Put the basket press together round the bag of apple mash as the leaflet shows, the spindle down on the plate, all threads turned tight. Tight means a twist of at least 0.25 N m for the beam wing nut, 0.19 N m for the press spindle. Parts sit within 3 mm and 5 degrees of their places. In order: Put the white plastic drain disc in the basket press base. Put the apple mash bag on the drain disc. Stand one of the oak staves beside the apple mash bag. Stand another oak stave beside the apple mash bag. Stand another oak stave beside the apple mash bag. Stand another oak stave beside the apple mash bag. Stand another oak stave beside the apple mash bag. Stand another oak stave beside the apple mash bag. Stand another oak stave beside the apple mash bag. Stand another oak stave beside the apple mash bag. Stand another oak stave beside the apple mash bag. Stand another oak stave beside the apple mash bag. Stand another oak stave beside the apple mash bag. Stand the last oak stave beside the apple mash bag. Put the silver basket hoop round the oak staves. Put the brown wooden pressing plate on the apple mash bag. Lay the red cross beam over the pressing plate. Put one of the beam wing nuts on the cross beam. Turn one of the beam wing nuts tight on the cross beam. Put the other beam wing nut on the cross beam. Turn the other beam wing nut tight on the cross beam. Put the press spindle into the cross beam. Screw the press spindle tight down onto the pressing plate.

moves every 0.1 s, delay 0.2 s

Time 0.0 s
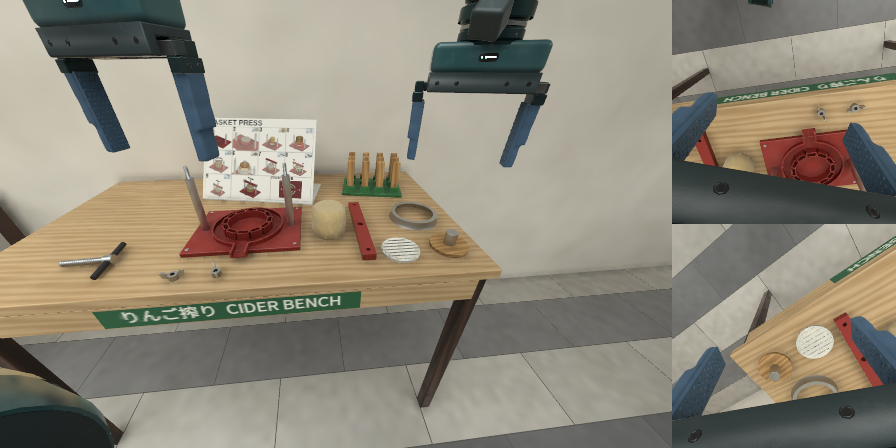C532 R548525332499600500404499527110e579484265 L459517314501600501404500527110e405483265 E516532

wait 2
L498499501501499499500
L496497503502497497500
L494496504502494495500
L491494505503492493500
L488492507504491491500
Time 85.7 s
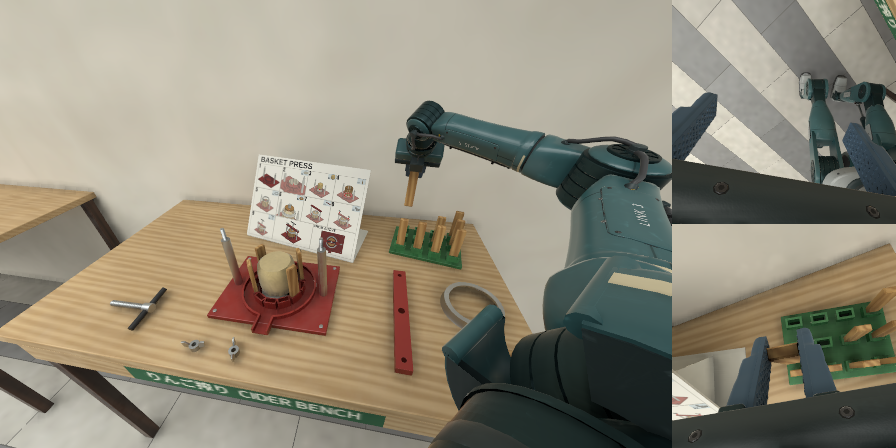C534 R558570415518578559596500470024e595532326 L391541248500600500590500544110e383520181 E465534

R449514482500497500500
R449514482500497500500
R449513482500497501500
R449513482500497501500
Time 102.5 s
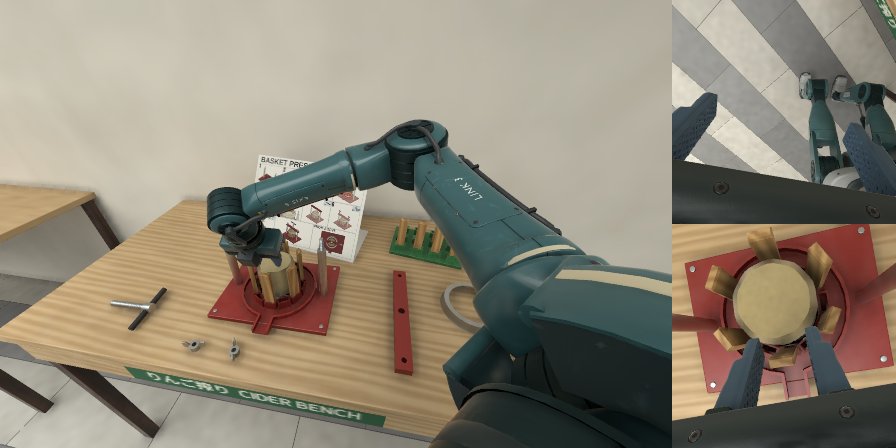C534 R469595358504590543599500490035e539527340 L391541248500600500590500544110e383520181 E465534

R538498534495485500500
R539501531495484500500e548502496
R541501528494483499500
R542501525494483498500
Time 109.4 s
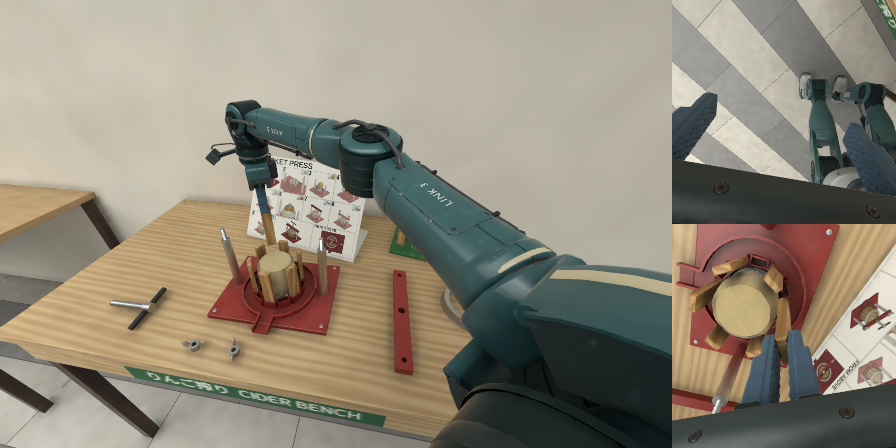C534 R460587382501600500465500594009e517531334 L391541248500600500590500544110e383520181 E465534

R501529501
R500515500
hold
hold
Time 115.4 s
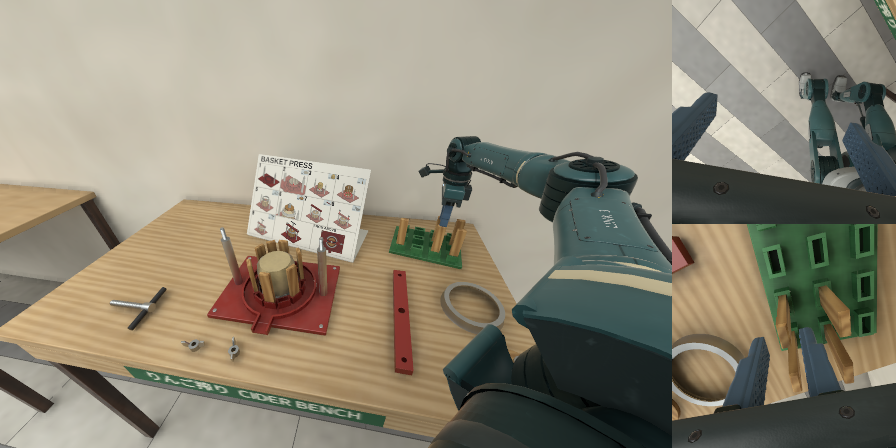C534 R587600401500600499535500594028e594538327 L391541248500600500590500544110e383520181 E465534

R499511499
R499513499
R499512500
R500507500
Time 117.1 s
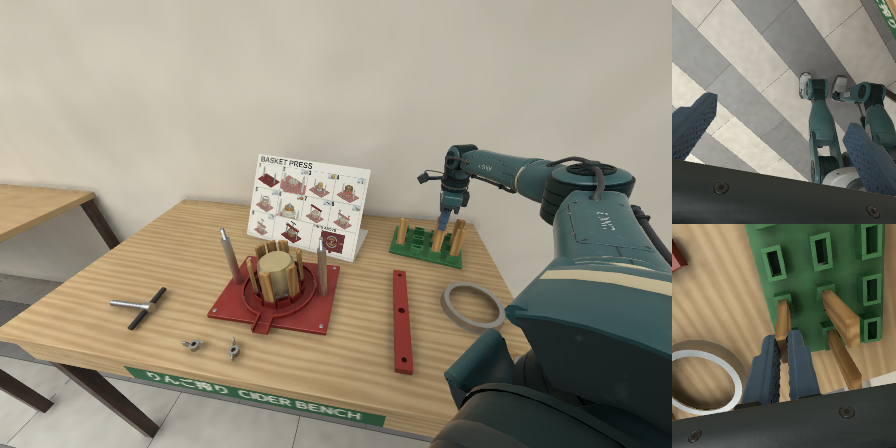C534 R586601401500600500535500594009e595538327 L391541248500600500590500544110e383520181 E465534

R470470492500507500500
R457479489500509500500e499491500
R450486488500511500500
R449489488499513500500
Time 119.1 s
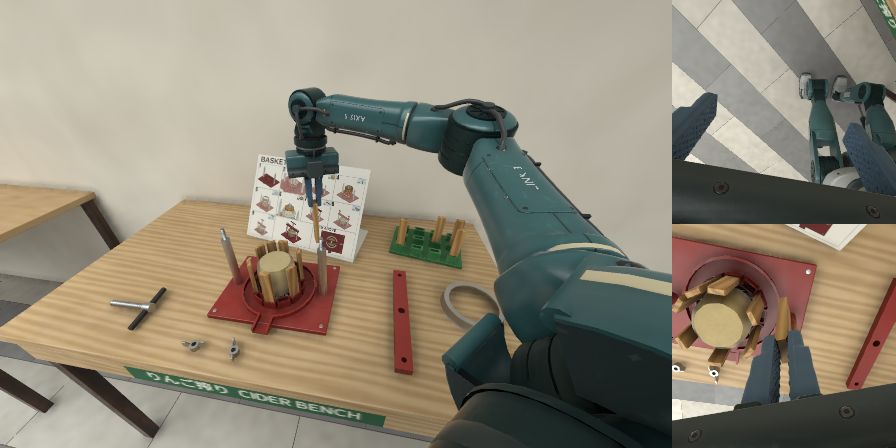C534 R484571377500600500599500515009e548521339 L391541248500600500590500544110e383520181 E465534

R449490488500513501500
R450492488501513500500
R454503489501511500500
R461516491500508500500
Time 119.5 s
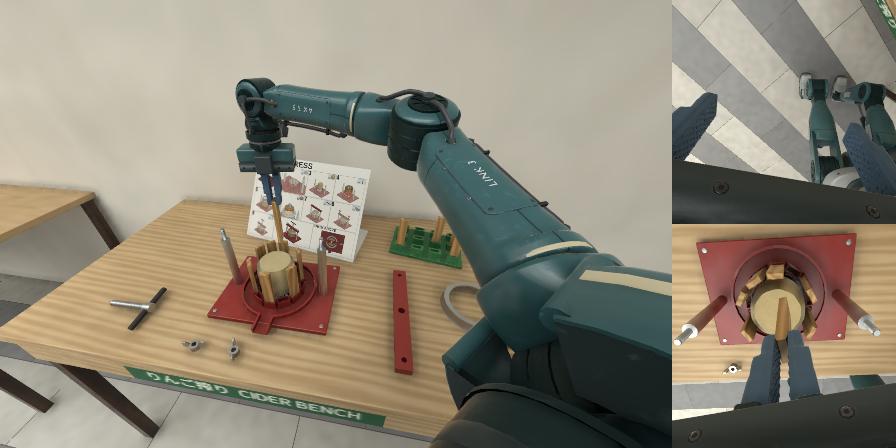C534 R462566372500600500600500494009e526519335 L391541248500600500590500544110e383520181 E465534

R475533495500505500500
R489547498500503501500
R498552500500502501500
R501550501
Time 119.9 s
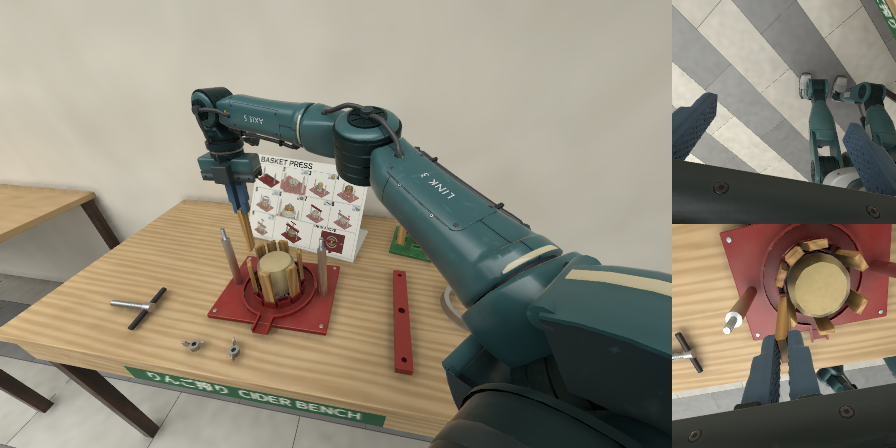C534 R451576369501600500599499485009e515526332 L391541248500600500590500544110e383520181 E465534

R500539500
R500527500
R500514500
hold
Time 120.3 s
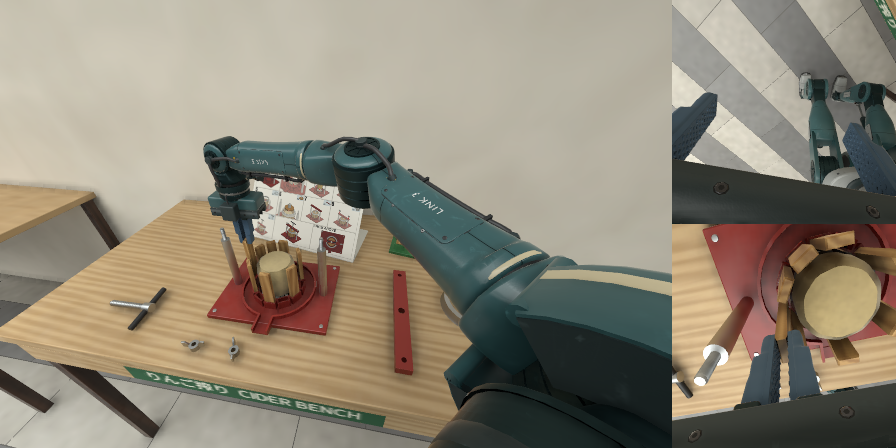C534 R451597370500600500599500484009e516535334 L391541248500600500590500544110e383520181 E465534

hold
hold
R500500500500501500500
R501502501
R501504502
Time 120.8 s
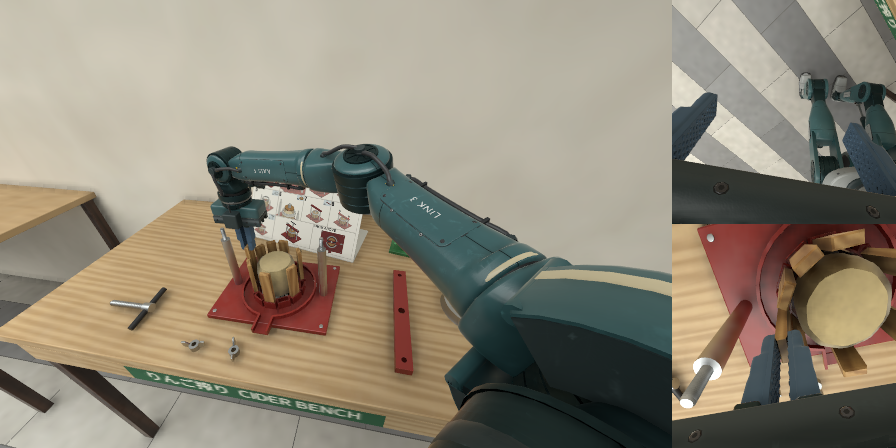C534 R451598370500600500599500483009e516535334 L391541248500600500590500544110e383520181 E465534

R501505502501500501500
R500505500
R500505500500500500500
R500505500
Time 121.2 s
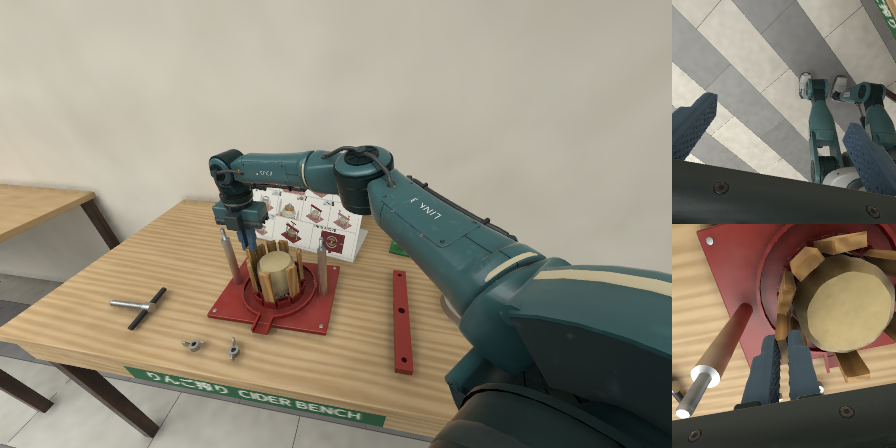C534 R451600370499600501599501483009e517536334 L391541248500600500590500544110e383520181 E465534

R500505500
R500505500
R500505500
R500506500
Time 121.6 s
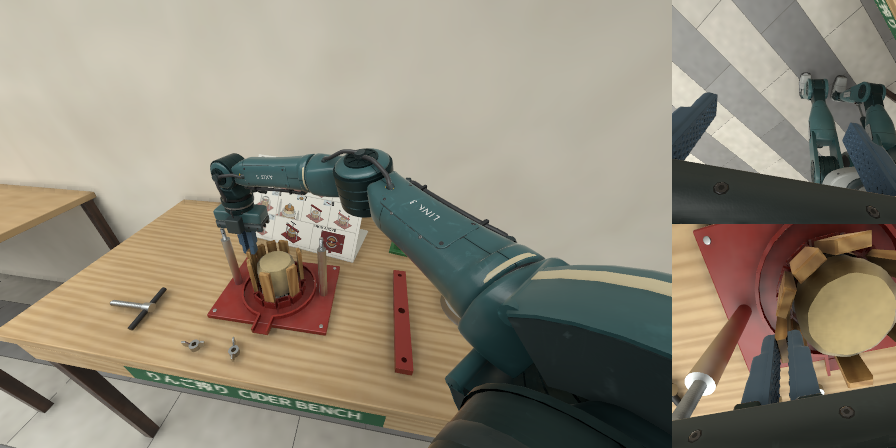C534 R451602370499600501599501483009e516537334 L391541248500600500590500544110e383520181 E465534

R500506500
R500505500
R500504500
R500504500
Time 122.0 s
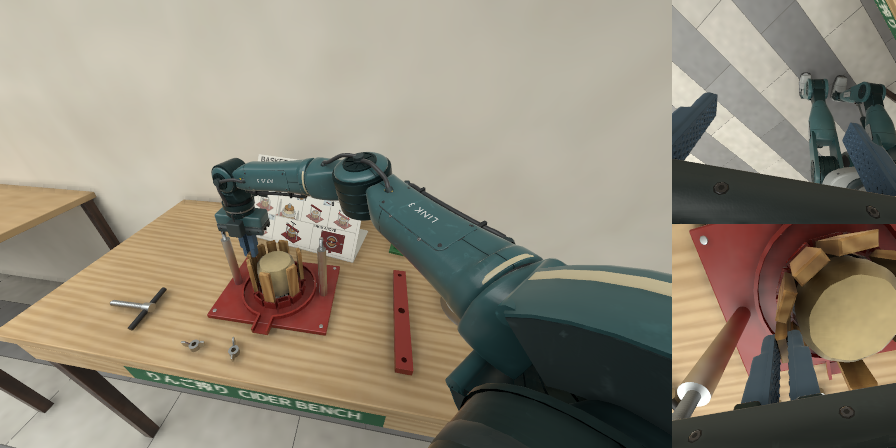C534 R451604370499600501599501483009e516538334 L391541248500600500590500544110e383520181 E465534

hold
hold
R500501500500500500513
hold
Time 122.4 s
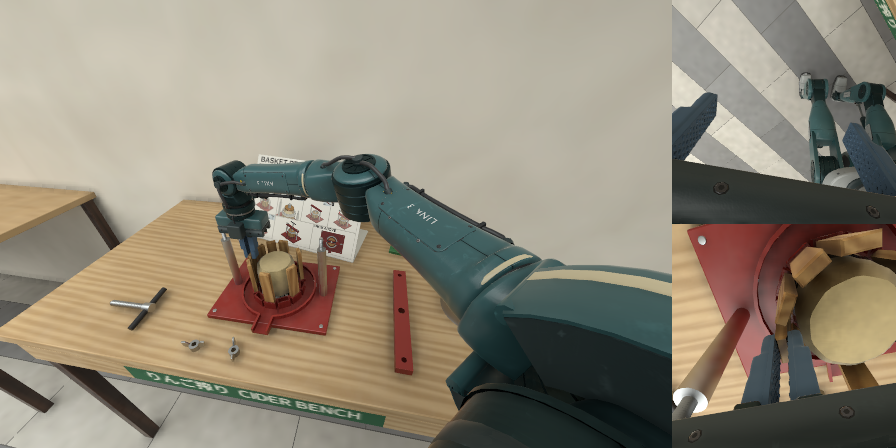C534 R451605370499600501599501483009e516539334 L391541248500600500590500544110e383520181 E465534

hold
hold
R500498500
R501489500
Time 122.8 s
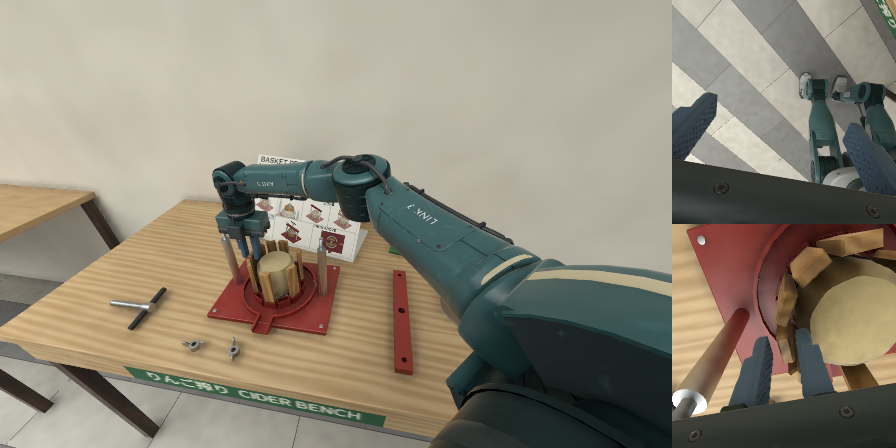C534 R451605370500600501599501483022e516539334 L391541248500600500590500544110e383520181 E465534

R505480501500499500506
R520480504500497500500
R536487507500494500500
R547492509500491500500
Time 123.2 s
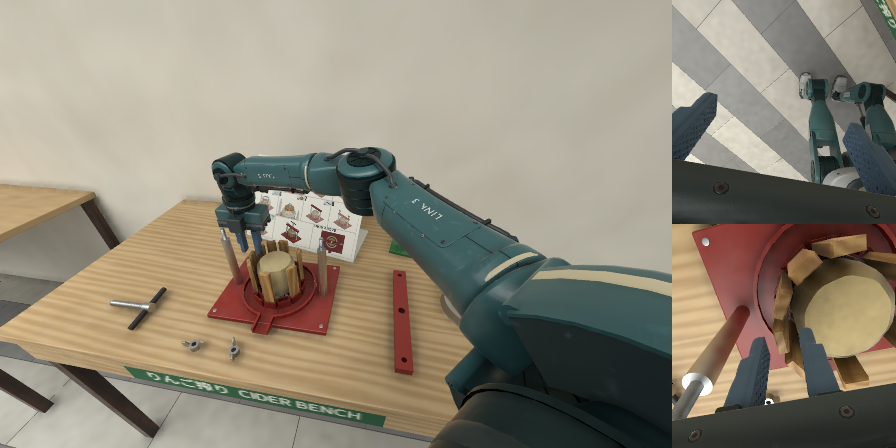C534 R455599371500600501599501485028e521535336 L391541248500600500590500544110e383520181 E465534

R551495509500489500500e550490511
R553497509499488500500e550492507
R554498509499487500500
R553499509500486499500
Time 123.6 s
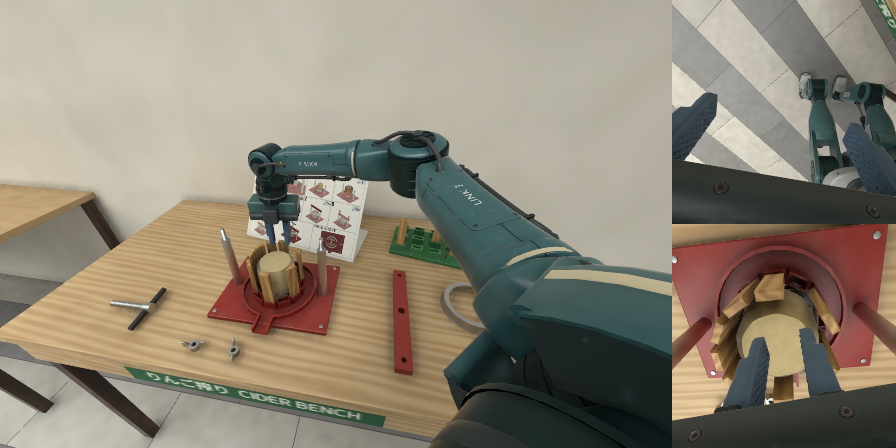C534 R479597375499600501600501503028e543531341 L391541248500600500590500544110e383520181 E465534

R553499510500485499500
R553499509499484499500
R553499509499484500500
R553498510500484500500
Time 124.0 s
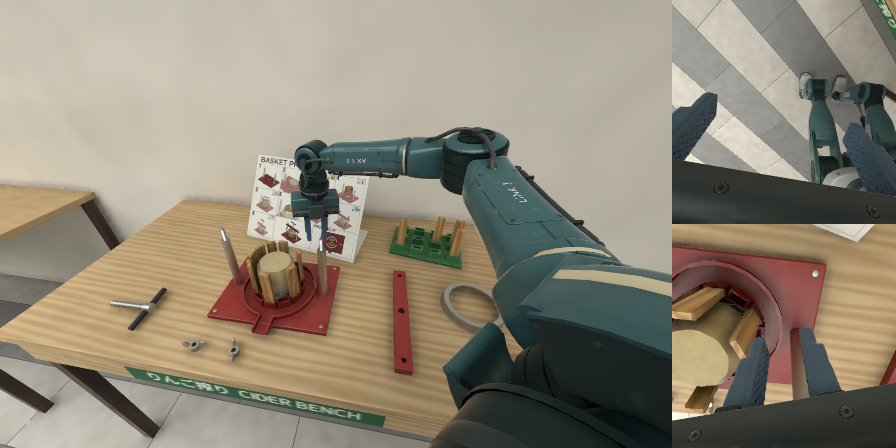C534 R499596378500600500597500523028e563532340 L391541248500600500590500544110e383520181 E465534

R553498510500483500500
R553499510500483499500
R553499509500483499500
R553499509500483500500
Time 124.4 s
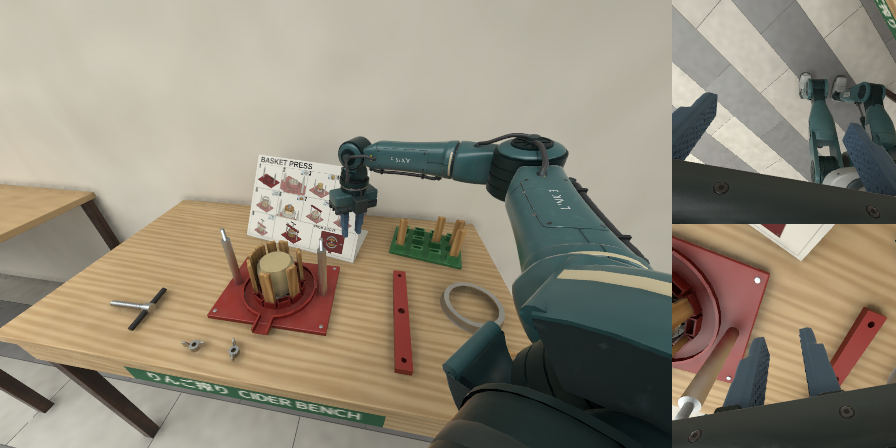C534 R525596383500600500587500549028e580533335 L391541248500600500590500544110e383520181 E465534

R554499510500482500500
R553499510500483500500
R553499510500484499500
R553499510500484499500
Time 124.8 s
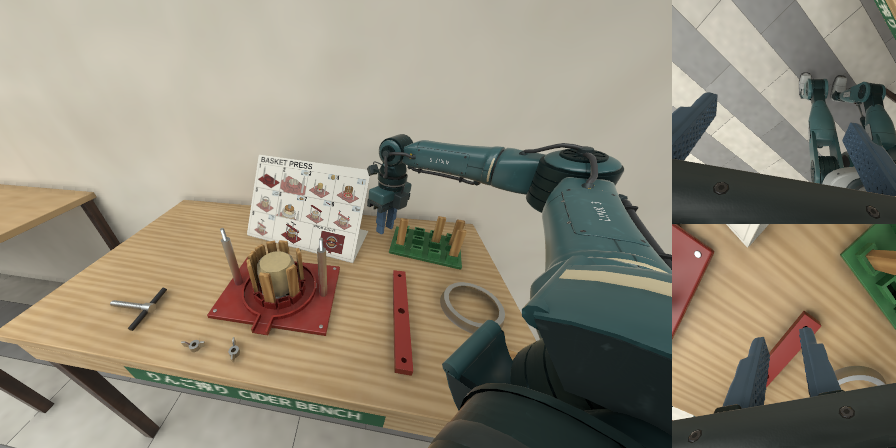C534 R548595387499600500572501570028e592536328 L391541248500600500590500544110e383520181 E465534

R553499510500484500500
R553499509500485500500
R553499509500486499500
R553500510500487499500
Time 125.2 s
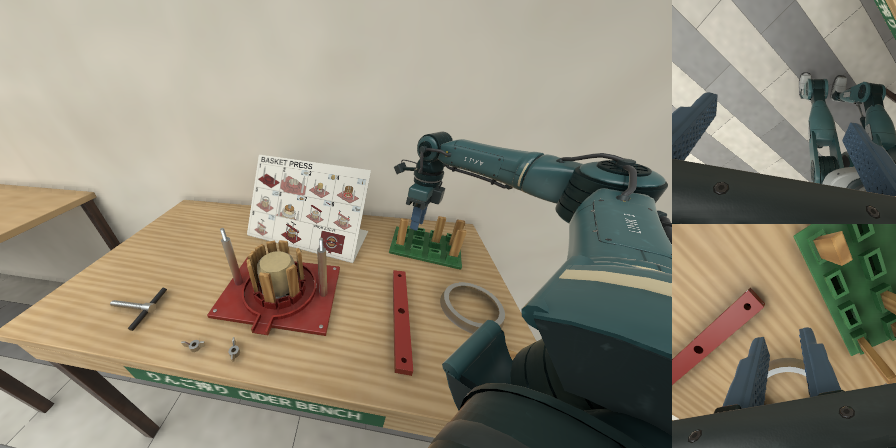C534 R571595391499600500554500584028e600538323 L391541248500600500590500544110e383520181 E465534

R553501510500488500500
R551503509500489500500
R546507508501491499500
R530512506501494499500
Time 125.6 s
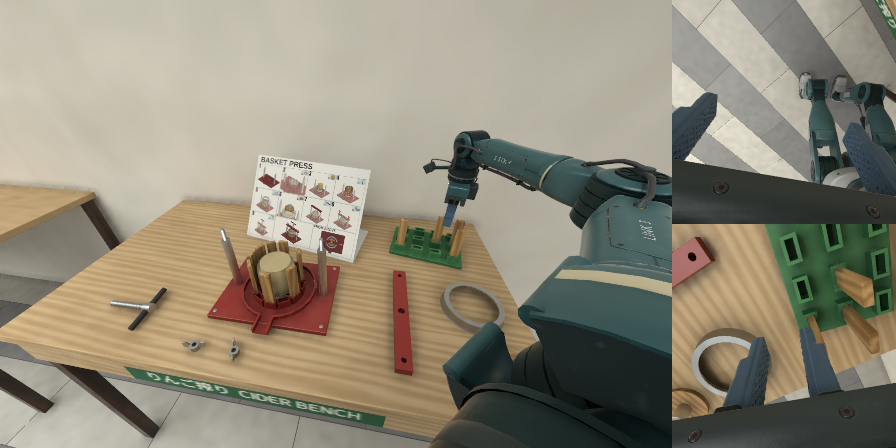C534 R591595394499600499541501591028e602539321 L391541248500600500590500544110e383520181 E465534

R514515503e497499502
R504511501500499500500
hold
hold
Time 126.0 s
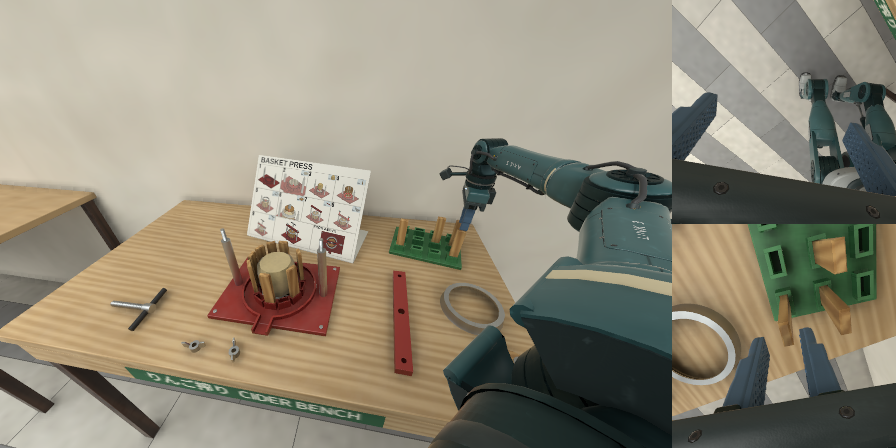C534 R600601396500600500535500594028e602540321 L391542248500600500590500544110e383520180 E465534

hold
hold
R500505501
R499511501
R499514500
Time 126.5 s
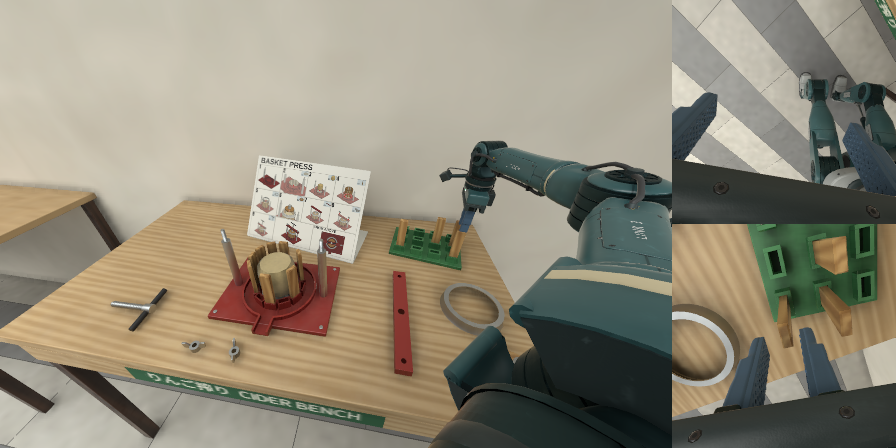C534 R600602396500600500535500594028e601540322 L391542248500600500590500544110e383520181 E465534

R500512500
R500507500
hold
hold
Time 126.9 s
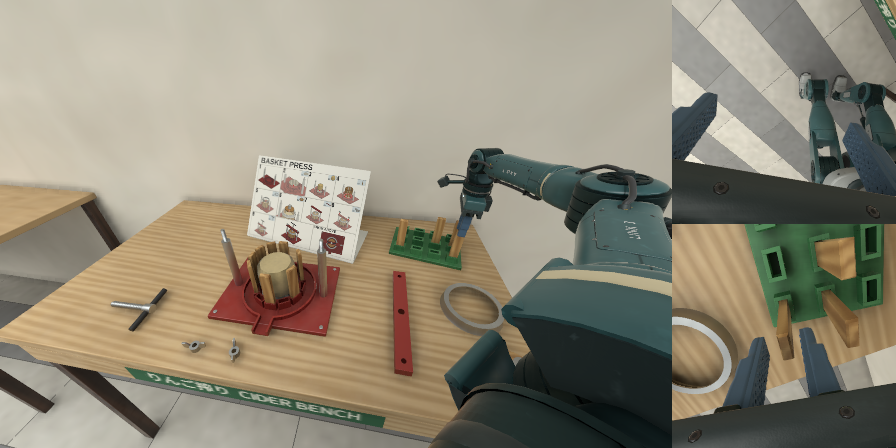C534 R600607396500600500535500594028e601541322 L391542248500600500590500544110e383520180 E465534

R500500500500500500472
hold
hold
hold
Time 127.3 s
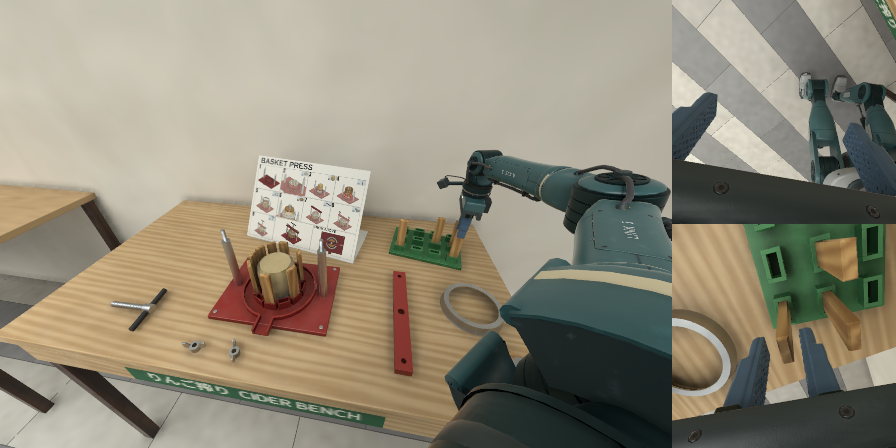C534 R600607396500600500535500594014e601541322 L391542248500600500590500544110e383520180 E465534

hold
hold
R500498500
R500487500
R498477500
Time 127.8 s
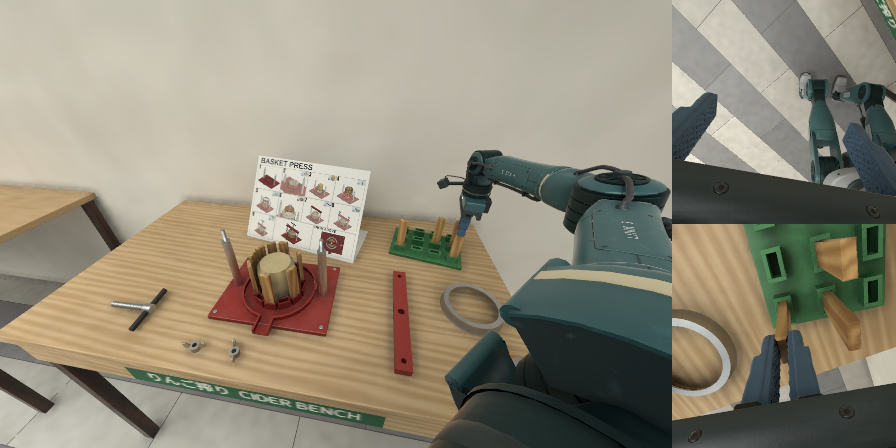C534 R600607396500600500535500594009e601541322 L391542248500600500590500544110e383520180 E465534

R488476499
R474480500500501499500
R459486500500502499500
R449490500500503500500
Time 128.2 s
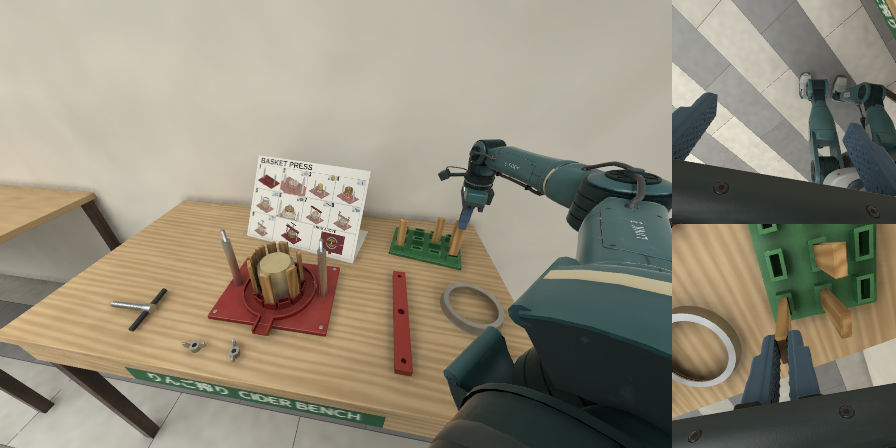C534 R596598396500600500536500593009e601539322 L391542248500600500590500544110e383520181 E465534

R445493499499504500500e487493510 Le501500500
R444495499499504501500e483492513
R444495499500504501500e482493513
R444497499500504500500
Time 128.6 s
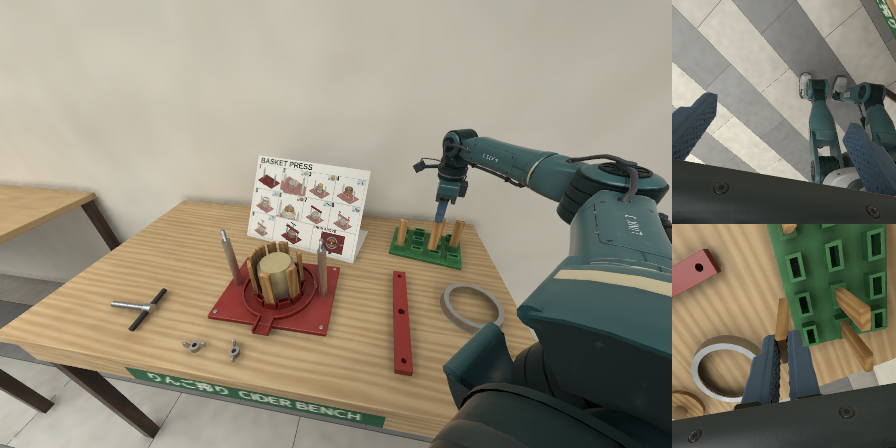C534 R574594396501600500540500592009e596536326 L391541248500600500590500544110e383519181 E465534

R444497499500505500500
R444497499500505500500
R444496499500505500500
R444496498500505501500
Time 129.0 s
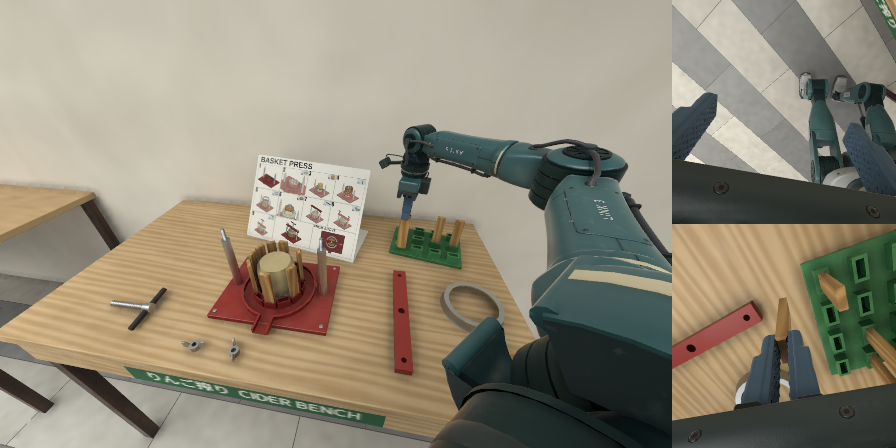C534 R550592396501600500546500589009e586534332 L391541248500600500590500544110e383519180 E465534

R444496497500505501500
R444496496500505500500
R444496494500505500500e462494510
R445496491500504500500e463493507
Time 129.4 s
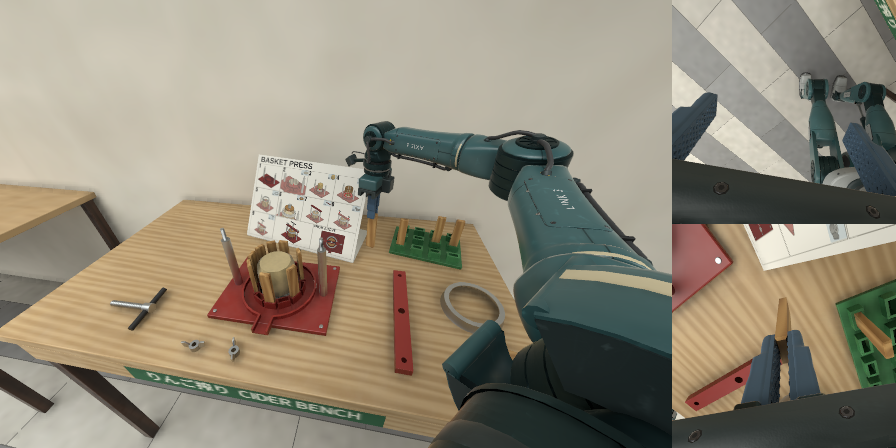C534 R526590395500600500553500585009e571532338 L391541248500600500590500544110e383519180 E465534

R446496488501504500500e465495505
R446497485500504500500e464496503
R448497482500504500500
R449500479500504500500
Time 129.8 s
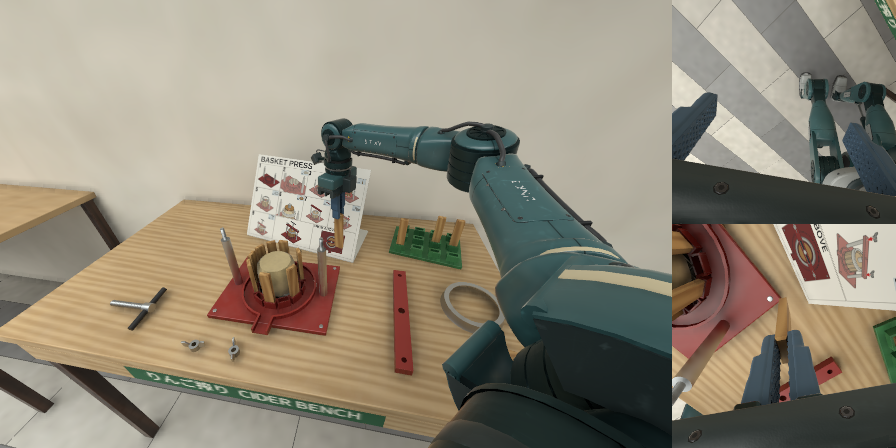C534 R499588390501600500559500581009e554529340 L391541248500600500590500544110e383519181 E465534

R454508478500503501500
R460517481500502501500
R475523488
R490523495
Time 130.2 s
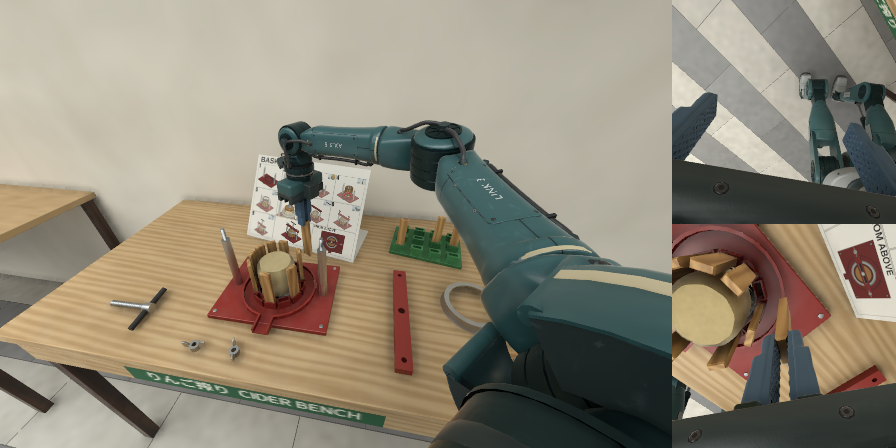C534 R481590382500600500563500578009e541531340 L391541248500600500590500544110e383519181 E465534

R499514499
hold
hold
R500500500
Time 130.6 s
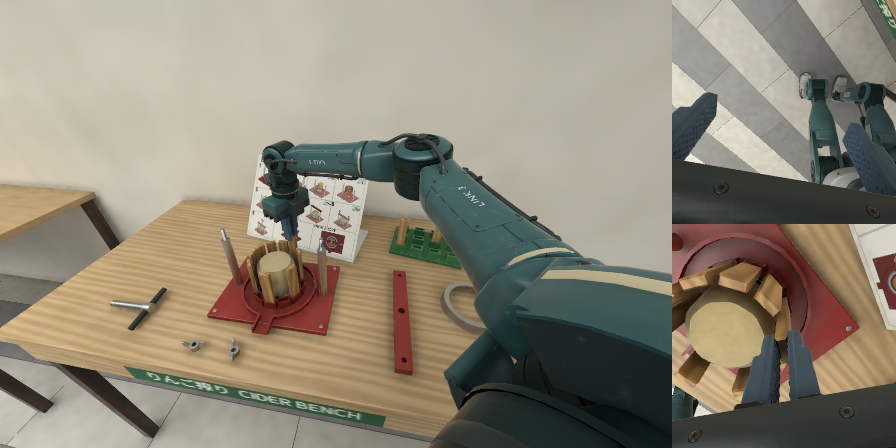C534 R476598380500600500563500578009e539533340 L391541248500600500590500544110e383519180 E465534

R500501500500501500500
R500502500
R500504500500501500500
R500505500
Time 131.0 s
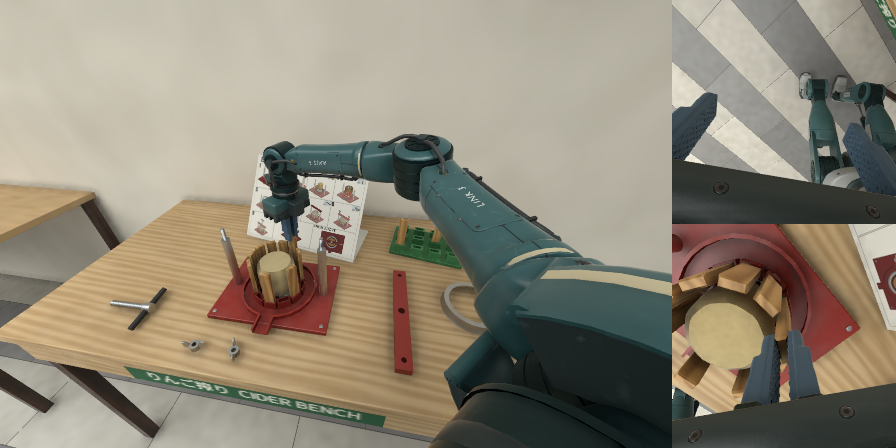C534 R476598380500600500564500577009e539534340 L391541248500600500590500544110e383519180 E465534

R500506500
R500505500
R500505500
R500505500
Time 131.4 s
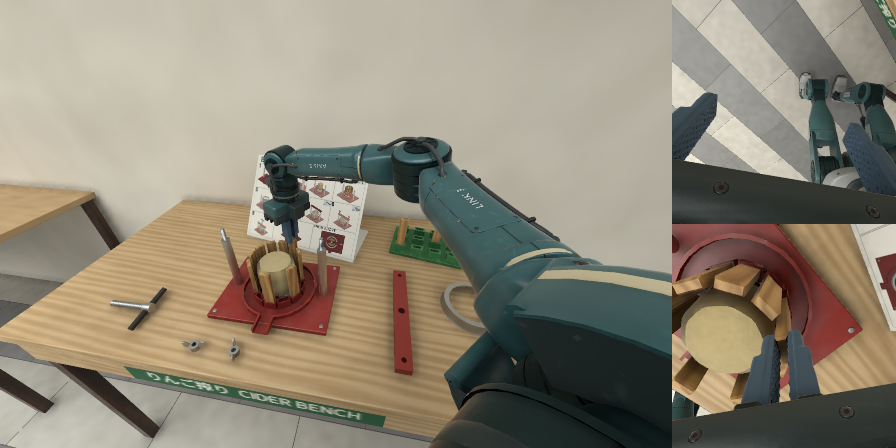C534 R476601380500600500564500577009e539535340 L391541248500600500590500544110e383519180 E465534

R500505500
R500505500
R500506500
R500506500
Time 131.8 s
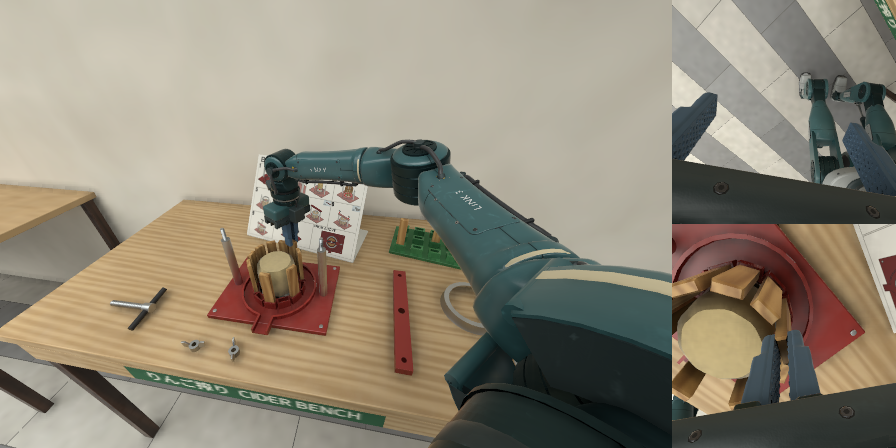C534 R476603380500600500564500577009e539536341 L391541248500600500590500544110e383519180 E465534

R500505500
R500505500
R500505500
hold
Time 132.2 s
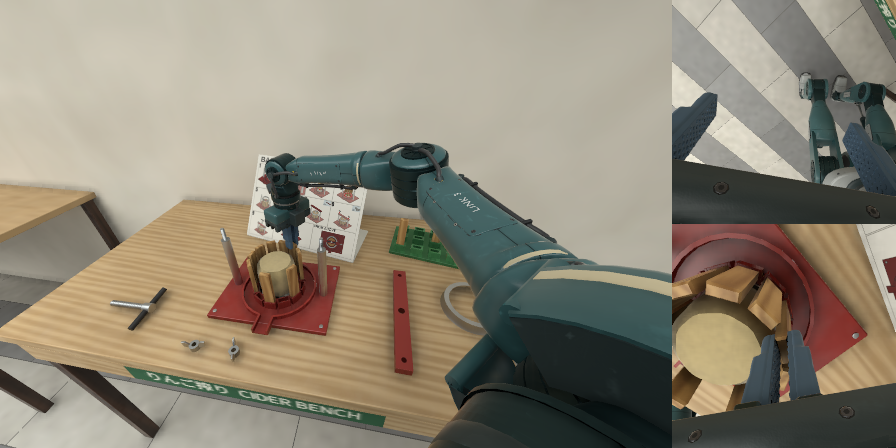C534 R476605380500600500564500577009e538537341 L391541248500600500590500544110e383519181 E465534

hold
R500502500500501500513
hold
hold
hold
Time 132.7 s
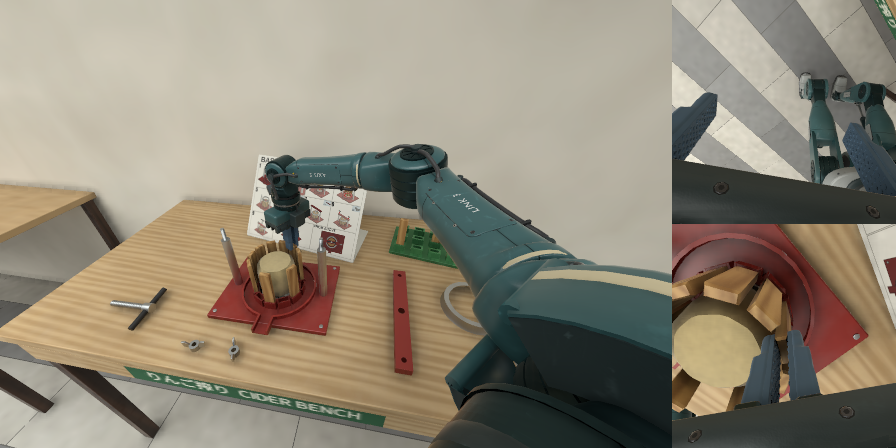C534 R476606380500600500565500576015e538537341 L391541248500600500590500544110e383519181 E465534

R500494500
R501484500
R510479504500499500506
R524483509500497500500
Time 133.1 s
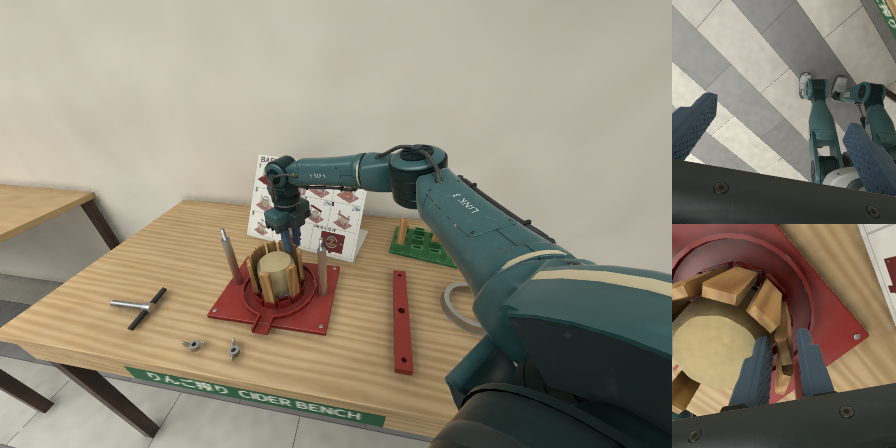C534 R476603380500600500565500576022e539536341 L391541248500600500590500544110e383519180 E465534

R538489514500496500500
R546493517500496500500
R550495519499495500500
R550496519499494500500e532497497
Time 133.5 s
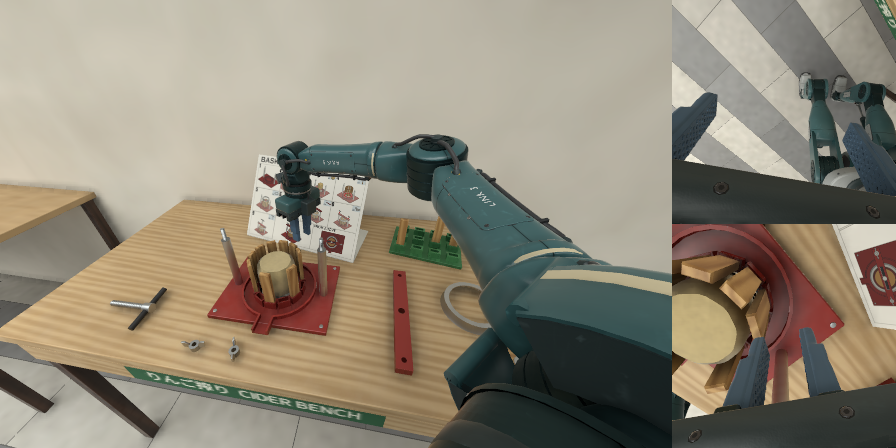C534 R491597385500600500561500579028e551534341 L391541248500600500590500544110e383519180 E465534

R550497519500493500500e532497495
R550498518500493500500e529499495
R550498519500493500500
R550498519500493500500
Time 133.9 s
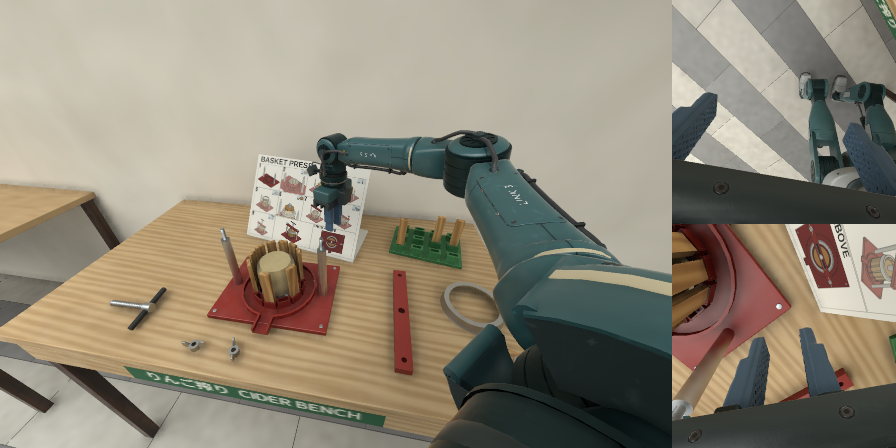C534 R513596393499600500553501585028e564533340 L391541248500600500590500544110e383519181 E465534

R550498519501493499500
R550499519501494499500
R550499519500494500500
R550500518500494500500
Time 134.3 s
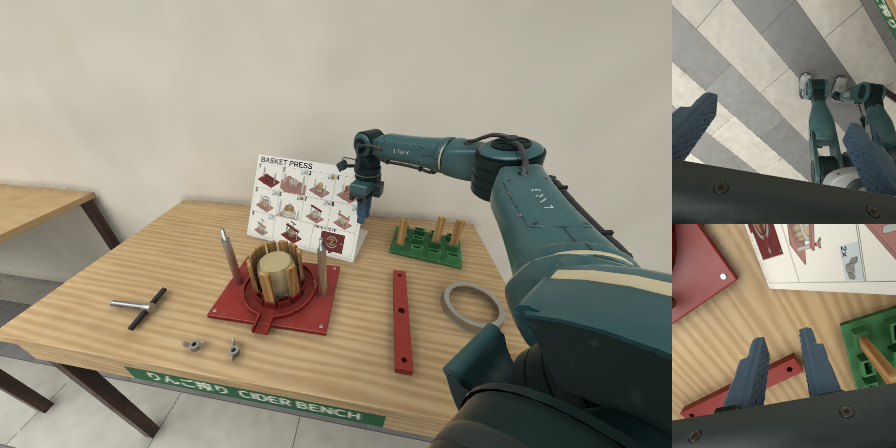C534 R534595401500600500544500590028e573534337 L391541248500600500590500544110e383519181 E465534

R549502518500495500500
R546504517500496499500
R534509513500497499500
R518514507
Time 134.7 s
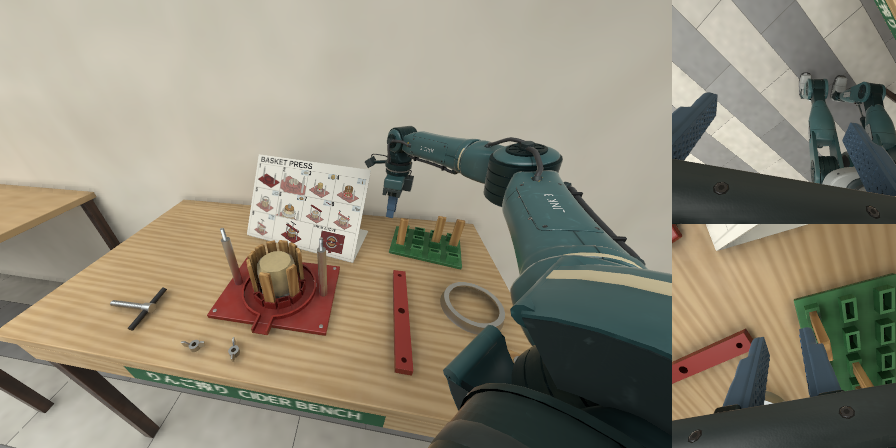C534 R555596409500600500537500593028e575536337 L391541248500600500590500544110e383519181 E465534

R506513503
R501506501
R500501500
hold
